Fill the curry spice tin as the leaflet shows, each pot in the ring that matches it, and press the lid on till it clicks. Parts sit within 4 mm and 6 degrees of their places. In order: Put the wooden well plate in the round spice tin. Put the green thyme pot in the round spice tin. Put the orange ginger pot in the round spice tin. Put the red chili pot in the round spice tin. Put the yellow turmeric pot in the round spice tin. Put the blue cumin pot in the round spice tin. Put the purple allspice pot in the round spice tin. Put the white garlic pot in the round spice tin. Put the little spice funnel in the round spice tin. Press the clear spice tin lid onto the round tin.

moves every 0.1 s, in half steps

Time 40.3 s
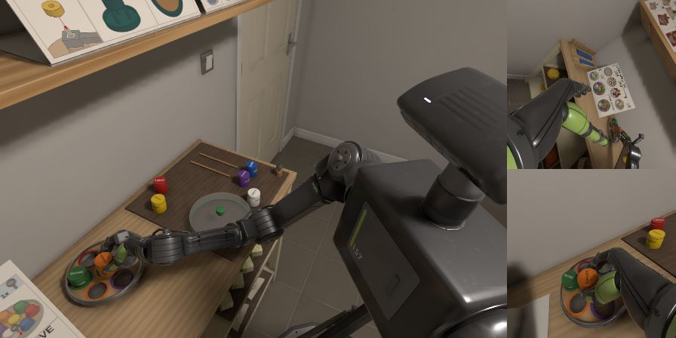C540 R405679357429564471461500592040t515519624i524574625m507574625r490543556l478542551e512671385 L501625231437509577572470563096t515512623i521394624m504394625r487393622l472396602e589676233

R502500504
hold
hold
hold
R496498485500500502500e488492499
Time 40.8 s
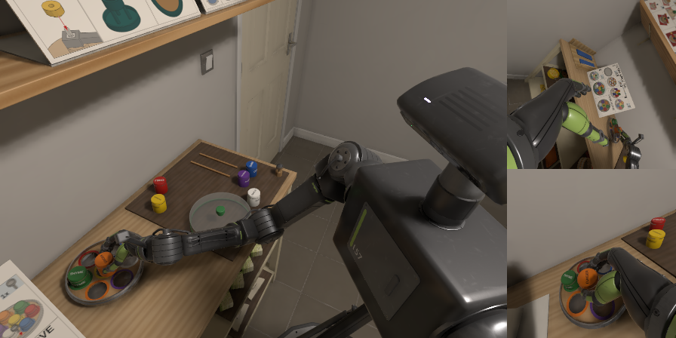C540 R405679357429564471461500592040t515519624i524574625m507574625r490543556l478542551e512671385 L501625231437509577572470563096t515512623i521394624m504394625r487393622l472396602e589676233

R488500466498500504500e478482496
R483504454497500506500e471476491
R482506450497500508500e476480483
R490512467497500510500
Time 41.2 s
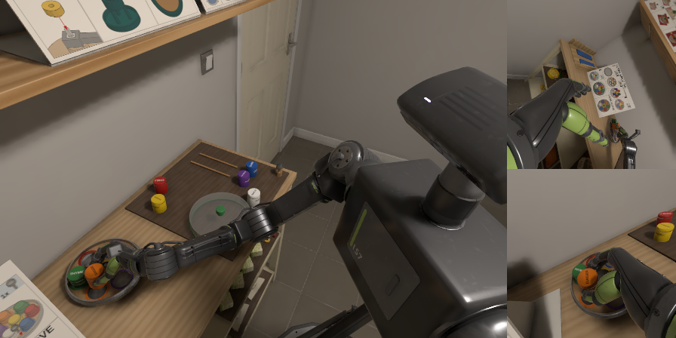C540 R401680348427561470462500592040t515519624i524574625m507574625r490543556l478542551e507667383 L500625231437509577572470563096t515512623i521394624m504394625r487393622l472396602e589676233

R500518484494500513500
R504522498494500513500
R506520505495500509500
R507514505498500502500
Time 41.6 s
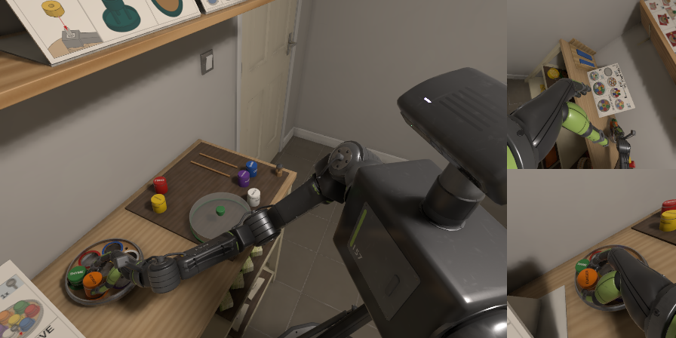C540 R401685346422553468462500592040t515519624i524574625m507574625r490543556l478542551e509669382 L501625231437509577572470563096t515512623i521394624m504394625r487393622l472396602e589676233

R506506505503500494500
R502506502505500489500
R496508498506500483500
R494510497506500483500
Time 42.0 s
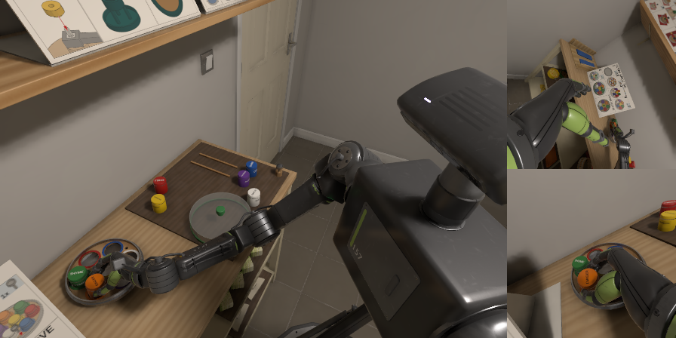C540 R401687346427561470462500592040t515519624i524574625m507574625r490543556l478542551e508668381 L501625231437509577572470563096t515512623i521394624m504394625r487393622l472396602e589676233

R494510499506500487500
hold
hold
hold
